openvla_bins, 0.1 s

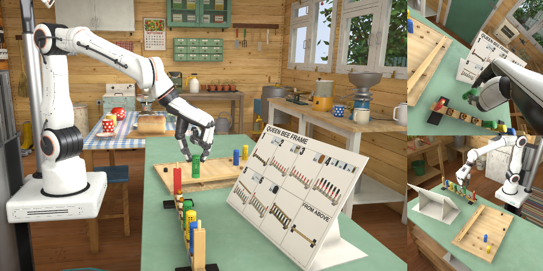R -24 65 1035, 0 97 23, 100 -2 8, 8, tips 22 46 176, 23 87 178, 10 64 89, -15 61 79, -31 60 72. Base. Camera 486, 1 -97 -23

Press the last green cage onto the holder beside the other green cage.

124 135 111 128 128 128 0 128 128 128 128 128 128 128 128 128 128 128 128 128 128 128 128 128 128
